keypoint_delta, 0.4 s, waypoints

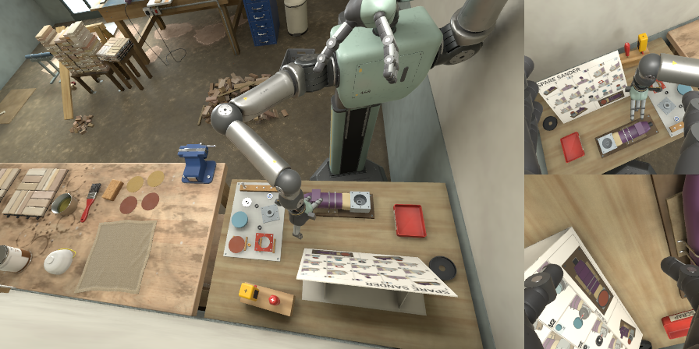R -33 948 316, 12 99 -2, 46 -3 89, 89, tips 0 -54 145, 23 98 133, 0 52 147, -23 102 130. L 108 380 442, -34 61 -71, -83 15 53, 126, tips 0 76 145, 23 -74 147, 0 -74 147, -23 -74 147. Base. Camera 1087, -18 85 49, 98 21 0

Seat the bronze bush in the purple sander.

R495504487493499495503501501t500499500i500503497m500500500r500501499 L500500500 B500500500
